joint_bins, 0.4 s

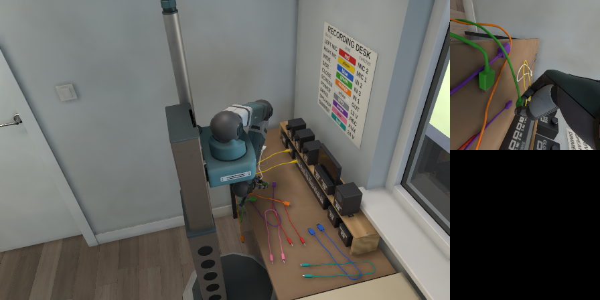R joints -51 103 127 -112 -66, 247 191 57, 80 11 -59, -13 99 1, 7, tips 13 30 125, 15 60 127, 7 45 62. Torso joints 804. Base. Camera -96 -997 1219, 11 79 -60, 97 -21 -9

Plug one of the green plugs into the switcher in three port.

128 128 128 128 128 0 128 128 128 128 128 128 128 128 128 128 156 128 128
